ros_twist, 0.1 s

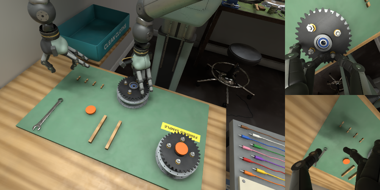R 466 -390 145, -1 0 -100, -64 77 0, 58, tips 0 -39 145, 23 103 129, 0 37 146, -23 101 131. L 343 -89 100, 0 1 -100, -67 -74 0, 8, tips 0 15 144, 23 -86 141, 0 -11 145, -23 -85 142. Base. Camera 869 65 626, -64 -15 -76, -34 94 10

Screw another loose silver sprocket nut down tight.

right_twist: {linear: {x: 0.000, y: 0.000, z: 0.000}, angular: {x: 0.00, y: 0.00, z: 0.00}}
right_gripper: {position: 0.058}
right_thumb: {thumb_x: 0.000, thumb_y: 0.000, thumb_z: 0.000}
right_index: {index_x: 0.000, index_y: 0.000, index_z: 0.000}
right_middle: {middle_x: 0.000, middle_y: 0.000, middle_z: 0.000}
right_ring: {ring_x: 0.000, ring_y: 0.000, ring_z: 0.000}
left_twist: {linear: {x: 0.002, y: -0.002, z: 0.005}, angular: {x: -0.03, y: 0.00, z: -1.18}}
left_gripper: {position: 0.000}
left_thumb: {thumb_x: 0.000, thumb_y: 0.034, thumb_z: 0.018}
left_index: {index_x: 0.000, index_y: -0.015, index_z: -0.011}
left_middle: {middle_x: 0.000, middle_y: -0.040, middle_z: 0.017}
left_ring: {ring_x: 0.000, ring_y: 0.012, ring_z: 0.004}
cmd_vel: {linear: {x: 0.000, y: 0.000}, angular: {z: 0.00}}
